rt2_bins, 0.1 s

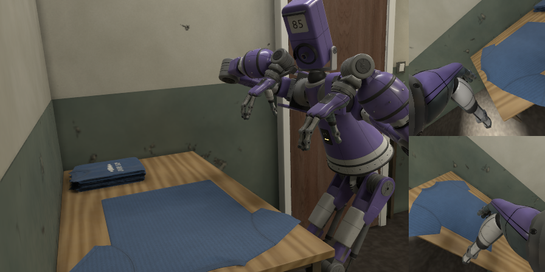R 354 29 1139, 0 0 -100, 100 0 0, 96, tips 15 -12 123, 21 106 124, 4 106 125, -13 107 122. L 366 411 1113, 0 0 -100, -100 0 0, 96, tips 15 12 123, 21 -106 124, 4 -106 125, -13 -107 122. Base. Camera 953 1236 1361, -29 -93 -21, -95 31 -7

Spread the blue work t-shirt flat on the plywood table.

0 128 128 128 128 128 128 0 128 128 128 128 128 128 128 128 128 128 128 128 128 128 128 128 128 128 0 128 128 128 128 128 128 128 128 128 128 128 128 130 124 130
